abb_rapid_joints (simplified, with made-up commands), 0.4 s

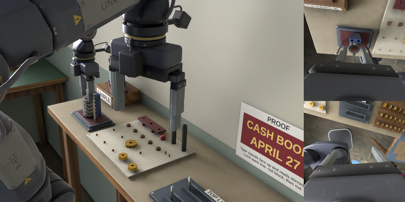R joints -5 -24 1 103 -20 102 3, 232 -306 300, 0 0 -100, 0 -100 0, 110. L joints -5 39 0 76 -22 69 -5, 556 210 89, 0 0 -100, -32 -95 0, 45. Torso joints 489. Camera -198 -657 567, 72 56 -41, 62 -79 0
T_ROB_R: MoveAbsJ [-5.2,-23.6,1.3,103.3,-19.8,101.9,2.6], v10, fine, tool0;
T_ROB_R: g_MoveTo 110.0;
T_ROB_L: MoveAbsJ [-4.5,38.9,0.4,75.5,-22.0,68.9,-5.4], v10, fine, tool0;
T_ROB_L: g_MoveTo 44.6;
Set_torso [489.4];

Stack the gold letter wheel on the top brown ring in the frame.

T_ROB_R: MoveAbsJ [-5.2,-23.7,1.3,103.3,-19.8,101.9,2.6], v10, fine, tool0;
T_ROB_L: MoveAbsJ [-4.5,35.6,0.3,79.8,-22.1,67.9,-5.2], v50, fine, tool0;
